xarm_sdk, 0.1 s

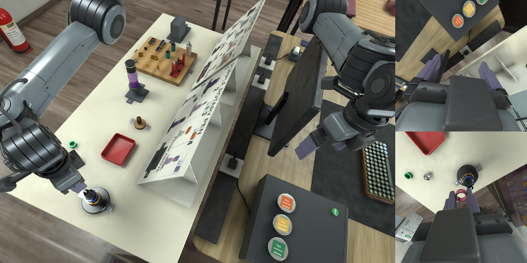R 458 -546 1016, 0 0 -100, 89 46 0, 27. L 574 32 1181, 0 0 -100, 0 -100 0, 94. Base. Camera 698 -355 1610, -46 23 -86, 28 95 11
right.set_servo_cartesian([458.3, -546.3, 1016.0, -179.8, -0.2, 117.3])
right.set_gripper_position(243)
left.set_servo_cartesian([573.5, 32.2, 1180.9, -179.9, 0.0, 0.0])
left.set_gripper_position(850)
base.move(0.0, 0.0, 0.0)

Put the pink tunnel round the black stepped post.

right.set_servo_cartesian([477.6, -534.7, 1014.0, -179.8, 0.0, 117.3])
right.set_gripper_position(3)
left.set_servo_cartesian([573.4, 31.7, 1180.9, -180.0, 0.0, 0.0])
base.move(0.1, 0.0, 0.0)
